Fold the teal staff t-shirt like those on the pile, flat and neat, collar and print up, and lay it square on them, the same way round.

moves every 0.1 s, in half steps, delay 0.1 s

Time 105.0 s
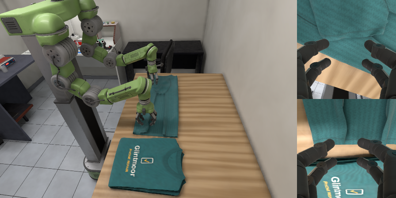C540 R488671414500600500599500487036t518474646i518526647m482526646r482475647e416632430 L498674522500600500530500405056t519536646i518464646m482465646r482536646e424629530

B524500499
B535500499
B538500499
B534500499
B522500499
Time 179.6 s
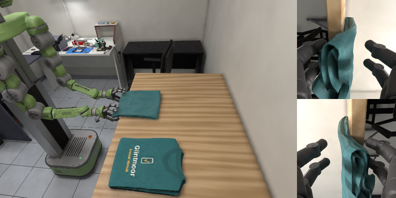C540 R434695457599500486500600500058t518463647i518537647m482537647r482463647e300673450 L441695507599500486500400500057t518535647i518462647m482462647r482538647e310674544

Rt500505500i500495500m500495500r500505500 Lt500495500i500505500m500505500r500495500
Rt500505500i500495500m500495500r500505500 L498498500t500495500i500505500m500505500r500495500
Rt500505500i500495500m500495500r500505500 Lt500494500i500505500m500505500r500494500
Rt500505500i500495500m500495500r500505500 Lt500494500i500505500m500505500r500494500
Rt500505500i500494500m500495500r500506500 Lt500494500i500505500m500505500r500494500
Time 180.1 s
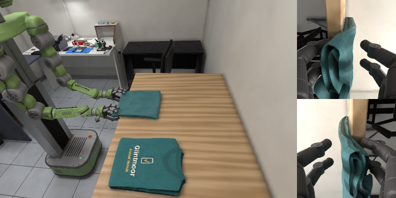C540 R434694457599500486500600500043t518471647i518530647m482531647r482470647e300673450 L441695507599500486500400500042t518527647i518469647m482469647r482531647e311674544

Rt500505500i500494500m500495500r500506500 Lt500494500i500505500m500505500r500494500
Rt500505500i500494500m500495500r500506500 Lt500494500i500505500m500505500r500494500
Rt500505500i500494500m500495500r500506500 Lt500494500i500505500m500505500r500494500
Rt500505500i500494500m500495500r500506500 Lt500494500i500505500m500505500r500494500
Rt500505500i500494500m500495500r500506500 Lt500494500i500505500m500505500r500494500
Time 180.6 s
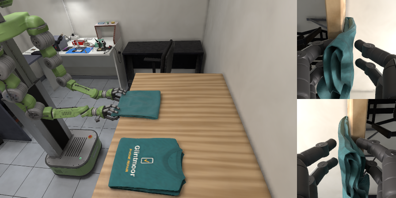C540 R434695457599500486500600500027t518478647i518522647m482524647r482478647e300673450 L441695507599500486500400500026t518518647i518476647m482476647r482522647e311674544

Rt500505500i500494500m500495500r500506500 Lt500494500i500505500m500505500r500494500
Rt500505500i500494500m500495500r500506500 Lt500494500i500505500m500505500r500494500
Rt500505500i500494500m500495500r500506500 Lt500494500i500505500m500505500r500494500
Rt500505500i500494500m500495500r500506500 Lt500494500i500505500m500505500r500494500
Rt500505500i500494500m500494500r500506500 Lt500494500i500506500m500505500r500493500
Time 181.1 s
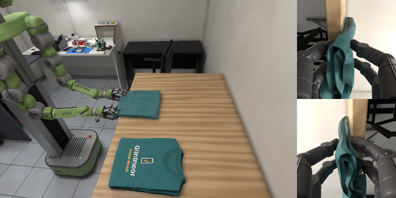C540 R434695457599500486500600500011t518486647i518513647m482516647r482487647e300673450 L441695507599500486500400500010t518509647i518483647m482483647r482513647e311674544

Rt500505500i500494500m500494500r500506500 Lt500494500i500506500m500506500r500493500
Rt500505500i500493500m500494500r500506500 Lt500493499i500506499m500506499r500493499
Rt500506500i500492499m500494500r500507500 Lt500492499i500507499m500506500r500493499
Rt500507499i500491498m500493499r500507499 Lt500496498i500505499m500506500r500492499
Rt500506499i500495498m500492499r500509499 Li500503499
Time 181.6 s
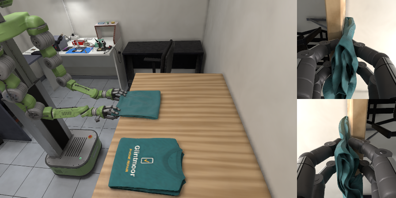C540 R434695457599500486500600500005t518489648i518510649m482513648r482491649e300673450 L441694507599499486500400500006t518506649i518484648m482487648r482509648e311674544

Rt500503498m500493498r500505498 Lr500491498
Rt500511495i500484493m500485494r500516493 Lt500487495i500514495m500513494r500486493
Rt500523488i500467481m500468482r500532481 Lt500476487i500530484m500530483r500470481
Rt500533480i500455468m500456469r500544467 Lt500467479i500543472m500542470r500458467
Rt500534478i500453465m500454466r500546464 Lt500466477i500545470m500543469r500456465
Li500544470
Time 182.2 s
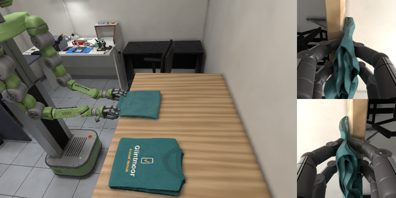C540 R434695457599500486500600500002t519492647i518509648m482512648r482492648e300673450 L441694507599499486499400500003t518504647i518486647m482489647r482507648e311674544

Ri500454465r500545465
hold
Rt500532479 Li500543471
R498496502500500502500 L498496500500500502500
R498494502 L498494500
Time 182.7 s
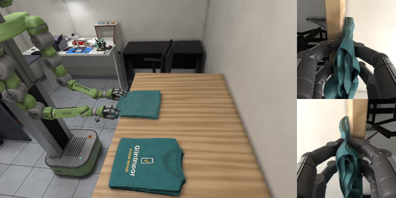C540 R434694457599500486500600500001t519492647i518509648m482512648r482492648e300673450 L441694507599500486500400500002t518505648i518487646m482489647r482507648e310674544

R498492500500500502500 L498492500500500502500
R498490500 L498492502
R498488500500500502500 L498490500500500502500
R498488500 L498488500
R498486500502500502500 L498484502502500502500
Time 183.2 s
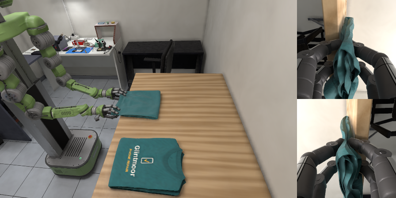C540 R434692457599502486498600500001t519492647i518509648m482512648r482492648e299673450 L441692507599502486502400500002t518505648i518487646m482489647r482507648e310673545

R498484500501500506500 L498484502501498506500
R498482500501502508500 L500480502501498508500
R500478500501502508500 L500478502501500508500
R502474500500500510500 L500474500500500510500e500494500
R502470500502500512500e502492500 L502472498502500512500e502490500
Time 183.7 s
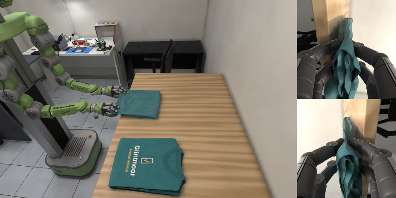C540 R435688457599510486490600501001t519492647i518510648m482512648r482492648e298671450 L442688508599509487509400499002t518505648i518486647m482489647r482507648e309672545

R502468498502500512500 L502468498502500512500
R504466501502500512500 L502466498502500512500
R502464500500500512500 L502462498502500512500
R502460500500500512500 L504462499502500512500
R504460499502500514500 L504460501502500514500
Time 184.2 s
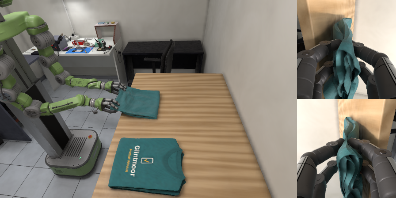C540 R436679457597521486479598503001t519492647i518510648m482512648r482493648e300668450 L443679507597521487521402498002t518505648i518486647m482488647r482507648e311668544

R506458499502500514500 L506458499502500516500
R508456499502500516500 L506456499502500516500
R508454499503500519500 L509452497504500517500
R508452499503500519500 L508452499504500517500
R509452497502500516500 L510452500501500518500
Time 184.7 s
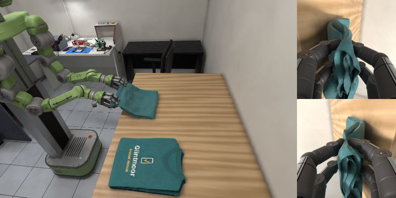C540 R438668457592536487464593505001t519492647i518510648m482512648r482493647e306663451 L445668507593535488535406495002t518504648i518486647m482488647r482507648e317663542

R509452497502500516500 L510452498501500518500
R510452498502500516500r500544466 L509454497504500517500
R510456500504500517500 L508454499504500517500
R508458499504500517500 L508458499502500516500
R506460499502500516500 L508458499502500514500i500544470
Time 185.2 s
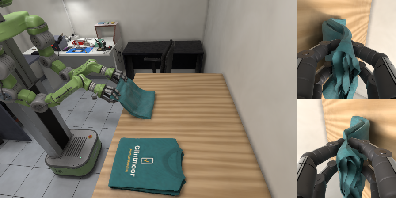C540 R441657456586550488451587507001t518493647i518510648m482512648r482493647e317657453 L448657506586549488549413494002t518504648i518486647m482488647r482507647e328657538

R508462499502500514500 L508464499502500514500
R508464499502500514500 L508464499502500514500
R509466497502500512500 L508466499502500514500
R509466497502500512500 L508468499502500512500
R506470499502500512500 L508470499502500510500
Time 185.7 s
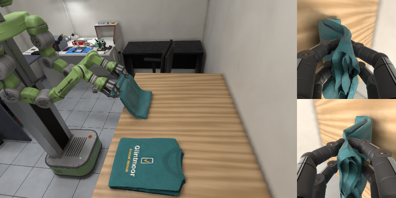C540 R444648456579560489440580508001t518493647i518510648m482513648r482493647e328649454 L451648506579560489560420492002t518504647i518486647m482488647r482507647e338649535

R506472499500500512500 L506472499500500510500
R506474499500500510500 L506474501500500510500
R504478501501500508500 L504476501500500510500
R500486500
L498496500
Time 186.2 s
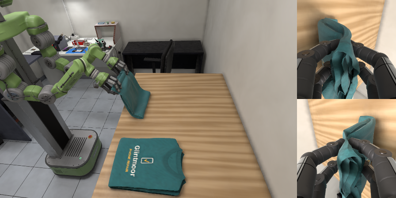C540 R445643456574567490434575509001t518493647i518510648m482513648r482493647e335643454 L452643506574567489566425491002t518504647i518486647m482488647r482506647e344643533

hold
hold
Re490474497 Le491480503
hold
hold
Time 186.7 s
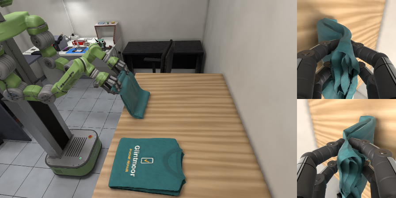C540 R445643456574567490434574509001t518493647i518510648m482513648r482493647e334642454 L452643506574567489566425491002t518504647i518486647m482488647r482506647e343640534

hold
hold
hold
R498498500
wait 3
R498494500 L498494500
R498484500e492466499 L498484500e502484498
R498470500e492468499 L498468500e502470498
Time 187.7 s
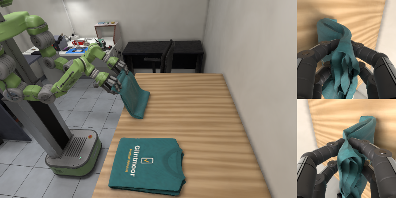C540 R445642456574567490434575509001t518493647i518510648m482513648r482493647e334640454 L452642506574567489566425491002t518504647i518486647m482488647r482506647e343639534

R496456501e498450500 L496454501e502458498
R496448501e502446500 L496448501e504452499
R496438501e504442501 L498440502e504446499
R496446499e504450501 L498446500e504450499
R498452500e502452500 L498452500e502454498
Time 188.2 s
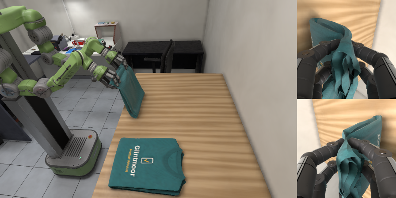C540 R445629456574567490434575509001t518493647i518510648m482513648r482493647e334627454 L452629506574566489566425491002t518504647i518486647m482488647r482506647e343627534

R498456500e502454500 L498454500e502454498
R498454500e502454500 L496454499e502454498
R498454500e502454500 L496454501e502454498
R496454501e502454500 L496454501e502454500
R496454501e502454500 L498454502e502452498
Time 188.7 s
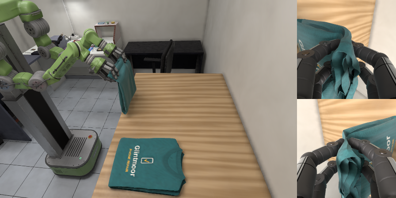C540 R445617456574567490434574509001t518493647i518510648m482513648r482493647e333614454 L452617506574567489566425491002t518504647i518486647m482488647r482506647e343615534

R498458500e502456500 L498458500e500454500
R498468500e500464500 L498470500e498462500
Re500480500 L498484500
hold
hold
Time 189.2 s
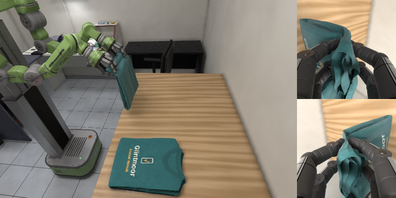C540 R445610456574567490434574509001t518493647i518510648m482513648r482493647e333607454 L452610506574567489566425491002t518504647i518486647m482488647r482506647e343607534

hold
hold
hold
hold
hold
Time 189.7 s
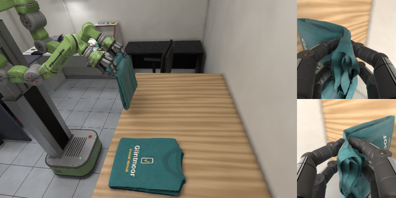C540 R445610456574567490434574509001t518493647i518510648m482513648r482493647e333607454 L453610506574567489566425491002t518504647i518486647m482488647r482506647e343607534

hold
hold
hold
hold
hold
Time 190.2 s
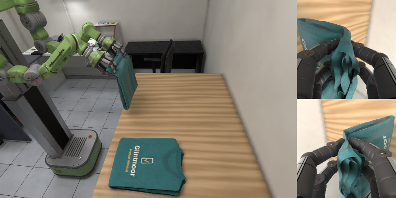C540 R445610456574567490434574509001t518493647i518510648m482513648r482493647e333607454 L452610506574567489566425491002t518504647i518486647m482488647r482506647e343607534

hold
hold
hold
hold
hold
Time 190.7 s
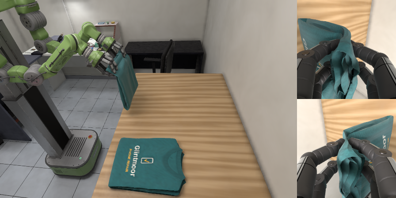C540 R445610456574567490434574509001t518493647i518510648m482513648r482493647e333607454 L452610506574567489566425491002t518504647i518486647m482488647r482506647e343607534

L496498501
R494496501 L494498501
R492496501 L492498501 B501500500
R490498500 L490496500 B503500500
R490498500 L490498500 B505500500
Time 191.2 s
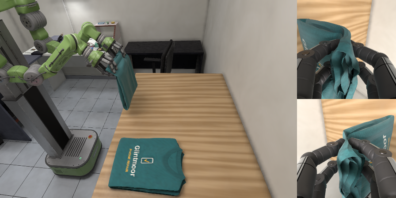C540 R445610456574567490434575509001t518493647i518510648m482513648r482493647e333607454 L452610506574566489566425491002t518504647i518486647m482488647r482506647e342608534

R490498500 L490500500 B506500500
R488500502 L488500502 B507500500
R483498504 L484498502 B508500500
R479496503 L479496503 B509500500
R475496502 L475498502 B509500500
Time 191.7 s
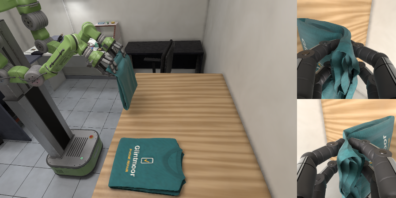C540 R445610456574567490434575509001t518493647i518510648m482513648r482493647e334609453 L452610506574566489566425491002t518504647i518486647m482488647r482506647e344609534

R473498502 L473498502 B510500500
R473500502 L473498502 B512500500
R473498502 L473498502 B513500500
R473500502 L473500502 B513500500
R471500504 L471500504 B514500500
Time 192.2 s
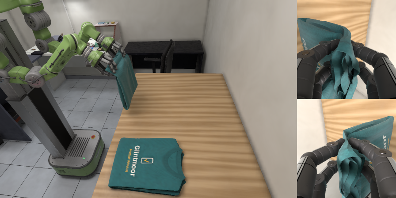C540 R445610456574566490434575509001t518493647i518510648m482513648r482493647e335610452 L452610506574566489566425491002t518504647i518486647m482488647r482506647e345610535

R469498503 L469498503 B515500500
R467496503 L467498505 B516500500
R465498503 L465498505 B516500500
R465500505 L465498503 B516500500
R465500505 L465498503 B516500500
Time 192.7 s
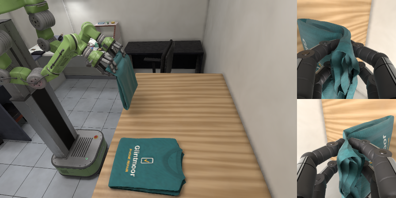C540 R445610456574567490434575509001t518493647i518510648m482513648r482493647e336612451 L452610506574566489566425491002t518504647i518486647m482488647r482506647e347612536

R465498503 L463498504 B517500500
R463498502 L463500504 B518500500
R463498504 L465500503 B518500500
R465498505 L467498503 B517500500
R465498505 L465498505 B517500500
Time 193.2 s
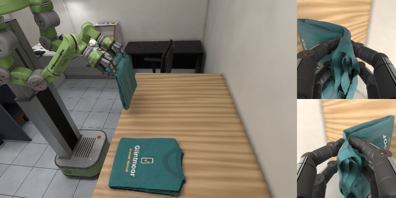C540 R445610456574567490434575509001t518493647i518510648m482513648r482493647e338614449 L452610506574566489566425491002t518504647i518486647m482488647r482506647e349614537

R463498504 L463498504 B517500500
R463498502 L461498502 B517500500
R465500503 L465500503 B517500500
R467500503 L467500505 B516500500
R469500503 L467500503 B516500500
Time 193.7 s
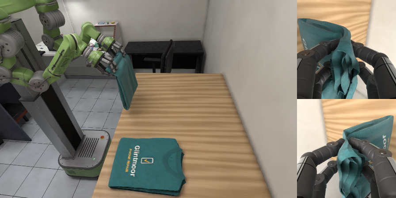C540 R445610456574567490434575509001t518493647i518510648m482513648r482493647e340615447 L452610506574566489566425491002t518504647i518486647m482488647r482506647e351615539

R469498503 L467498503 B515500500
R467498503 L469498503 B515500500
R469498503 L471498504 B514500500
R471498504 L471498502 B513500500
R475500502 L473498502 B512500500
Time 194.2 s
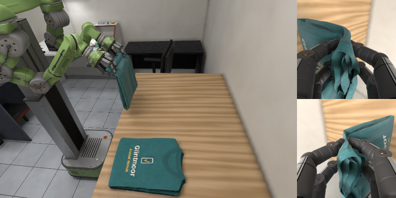C540 R445610456574567490434575509001t518493647i518510648m482513648r482493647e341616445 L452610506574566489566425491002t518504647i518486647m482488647r482506647e353616540

R475500502 L475498504 B511500500
R477498503 L477500503 B510500500
R479498503 L480500501 B509500500
R482498501 L482498501 B508500500
R484500502 L483498504 B507500501
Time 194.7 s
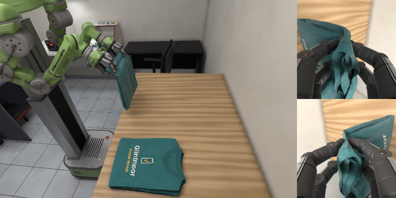C540 R445610456574567490434575509001t518493647i518510648m482513648r482493647e342616443 L452610506574566489566425491002t518504647i518486647m482488647r482506647e354616542

R486498502 L486498502 B506500501
R488498502 L488498502 B505500500
R490498500 B504500499
L494500501
hold
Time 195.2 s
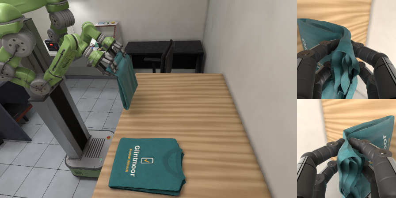C540 R445610456574567490434575509001t518493647i518510648m482513648r482493647e343616442 L453610506574566489566425491002t518504647i518486647m482488647r482506647e355617543

R496498501
hold
hold
L498498500
hold
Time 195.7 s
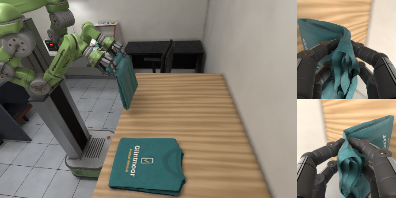C540 R445610456574567490434575509001t518493647i518510648m482513648r482493647e342616442 L452610506574566489566425491002t518504647i518486647m482488647r482506647e354617543

hold
hold
hold
B500497499
B501489497
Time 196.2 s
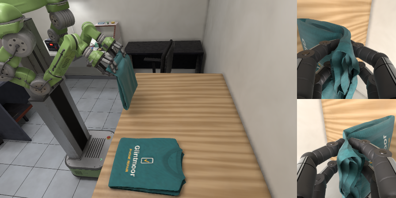C540 R445610456574567490434575509001t518493647i518510648m482513648r482493647e342616441 L452610506574567489566425491002t518504647i518486647m482488647r482506647e354617542

B501478494
B502467492
B502458490
B502450488
B502445486
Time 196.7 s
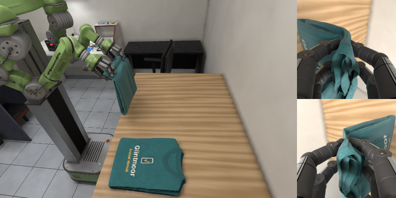C540 R443610434573567487434575511001t518493647i518510648m482513648r482493647e339616423 L452610483573567487566425489002t518504647i518486647m482488647r482506647e355616523

B503441485
B503440484
B502440484
B502443485
B502446487
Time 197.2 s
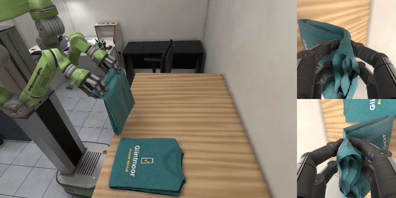C540 R438610399573567483435574514001t518493647i518510648m482513648r482493647e333616391 L449610448573567483565425486002t518504647i518486647m482488647r482506647e354617490

B502452488
B502459489
B502468492
B501478495
B500489497
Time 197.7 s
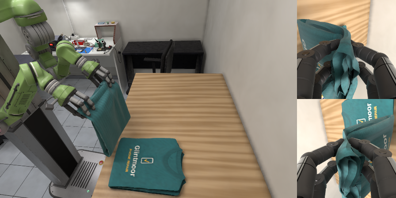C540 R432610372572567481435574517001t518493647i518510648m482513648r482493647e328616371 L445610421572567481564425483002t518504647i518486647m482488647r482506647e352617470

hold
hold
hold
hold
hold
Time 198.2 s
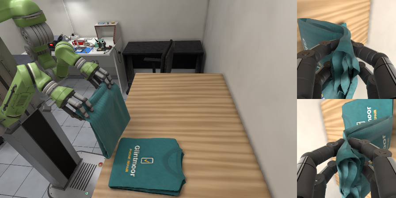C540 R432610372572567480435575517001t518493647i518510648m482513648r482493647e328616370 L445610421572566480564425483002t518504647i518486647m482488647r482506647e353617469

hold
hold
hold
hold
hold
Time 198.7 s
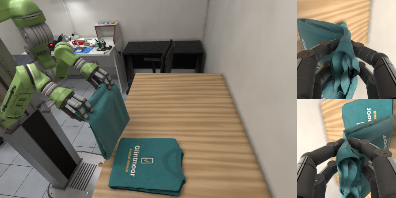C540 R432610371572567480435574517001t518493647i518510648m482513648r482493647e328616370 L445610419572567480564425483002t518504647i518486647m482488647r482506647e353617469

hold
hold
hold
Re510514502 Le500498500
hold
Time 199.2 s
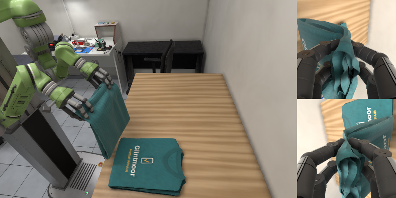C540 R432610371572567480435574517001t518493647i518510648m482513648r482493647e329617370 L445610420572567480564425483002t518504647i518486647m482488647r482506647e352616469

hold
hold
hold
R495500491 L493498491
R493498479502498502500 L487498480500498502500
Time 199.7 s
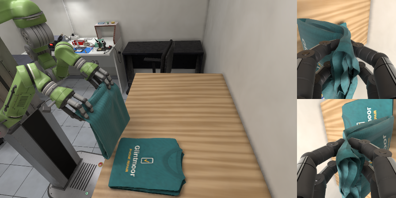C540 R432610371572567480435575517001t518493647i518510648m482513648r482493647e329618370 L445610420572567480564425483002t518504647i518486647m482488647r482506647e353616469

R492498472501496504500 L484500475501496504500
R492498472 L484500473501496504500
R492500471501498504500 L484498471501498504500
R493500469501498504500 L484498471501498504500
R493500469499498504500 L484500471499498504500
